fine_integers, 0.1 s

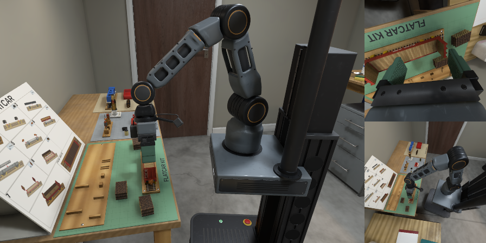R 399 214 84, -8 30 -95, -21 92 31, 90. Base. Camera 274 815 477, 3 -91 -42, -100 -4 1
39944,21383,8388,3496,-30401,-4892,8962,0,0,0

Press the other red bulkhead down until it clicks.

40209,19973,9024,3530,-30820,-2619,8962,-3,0,-1
